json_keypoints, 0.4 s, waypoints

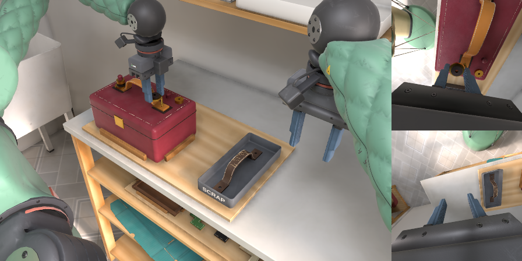R 502 -382 312, 0 0 -100, -16 99 0, 50. L 498 81 196, 0 0 -100, 99 16 0, 34. Camera 62 -595 708, 51 59 -63, 75 -66 -1
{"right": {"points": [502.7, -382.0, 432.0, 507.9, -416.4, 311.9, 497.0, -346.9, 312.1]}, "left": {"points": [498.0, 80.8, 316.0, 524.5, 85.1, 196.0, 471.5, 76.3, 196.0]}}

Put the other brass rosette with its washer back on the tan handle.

{"right": {"points": [503.4, -381.5, 431.8, 508.6, -416.0, 311.7, 497.6, -346.5, 311.9]}, "left": {"points": [521.8, 86.0, 315.4, 543.9, 89.4, 195.5, 500.5, 82.2, 195.3]}}
